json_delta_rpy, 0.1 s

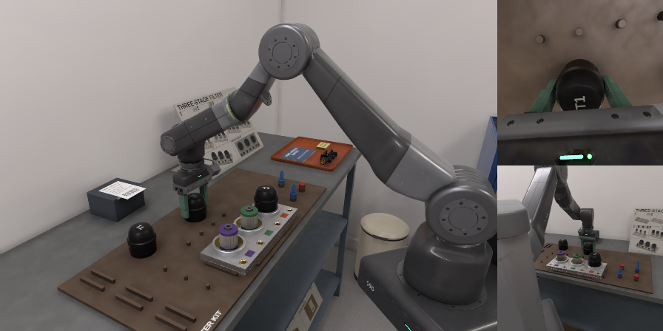R 494 -464 40, 0 0 -100, 78 62 0, 68. Base. Camera 615 435 543, -28 -88 -38, -95 30 0

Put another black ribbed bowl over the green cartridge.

{"arm": {"position": {"x": -2.0, "y": 1.2, "z": 11.1}, "rotation": {"roll": 0.0, "pitch": 0.0, "yaw": 3.5}, "grip": 0.53}}
